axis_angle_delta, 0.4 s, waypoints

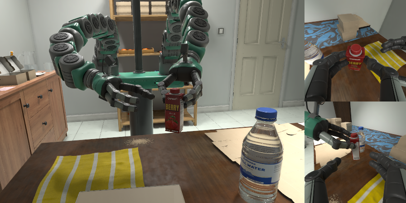R 908 6 172, 48 83 -28, 87 -50 0, 68, tips 0 -43 146, 12 42 146, -12 42 146. L 942 93 178, 78 -37 -50, -43 -90 0, 33, tips 0 26 145, 12 -26 147, -12 -22 146. Camera 1454 5 316, -96 5 -27, 6 100 -3

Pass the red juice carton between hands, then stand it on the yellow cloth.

right position: 0.0 0.0 0.0; rotation: 0.44 0.48 -0.76 0.5; gripper: 6.9; thumb: 0.0 0.0 0.0; index: 0.0 0.0 0.0; middle: 0.0 0.0 0.0
left position: 0.1 -0.5 0.1; rotation: -0.41 -0.88 -0.24 0.2; gripper: 1.8; thumb: 0.0 -1.0 -0.3; index: 0.0 1.0 -0.3; middle: 0.0 0.5 -0.2
